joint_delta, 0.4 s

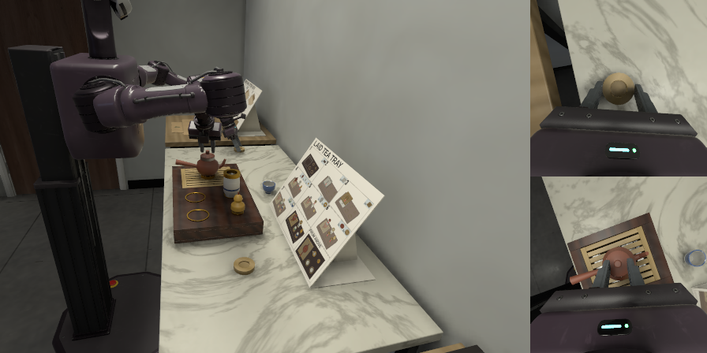R joints 102 25 -96 125 -58 -4 -64, 355 80 173, 12 45 -88, 96 -26 0, 30. L joints 84 74 -106 78 -44 6 -98, 561 485 24, 41 -11 -90, -27 -96 0, 57. Torso joints 680. Base. Camera 238 -1038 596, 27 86 -43, 96 -27 7

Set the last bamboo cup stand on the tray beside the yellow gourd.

R522654517571469542485540 L532547529650441449507490 B500500500
